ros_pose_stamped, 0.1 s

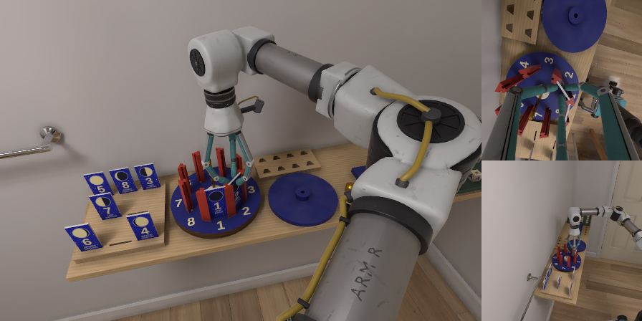R 599 -350 121, -4 -2 -100, -93 36 3, 17, tips 0 -16 199, 13 7 198, -12 7 198. Base. Camera 101 -262 592, 75 -17 -64, -27 -96 -7
pose: {position: {x: 0.5988, y: -0.3501, z: 0.1206}, orientation: {x: 0.564, y: -0.825, z: -0.002, w: 0.024}}
gripper: {position: 0.0173}
thumb: {thumb_x: 0.0000, thumb_y: -0.0163, thumb_z: 0.1985}
index: {index_x: 0.0133, index_y: 0.0074, index_z: 0.1984}
middle: {middle_x: -0.0118, middle_y: 0.0068, middle_z: 0.1982}
base: {forward: 0.0000, left: 0.0000, turn_left: 0.000}

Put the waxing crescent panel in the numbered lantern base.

pose: {position: {x: 0.5990, y: -0.3497, z: 0.1323}, orientation: {x: 0.564, y: -0.825, z: -0.002, w: 0.024}}
gripper: {position: 0.0348}
thumb: {thumb_x: 0.0000, thumb_y: -0.0229, thumb_z: 0.1994}
index: {index_x: 0.0210, index_y: 0.0124, index_z: 0.1995}
middle: {middle_x: -0.0207, middle_y: 0.0117, middle_z: 0.1994}
base: {forward: 0.0000, left: -0.0001, turn_left: 0.000}
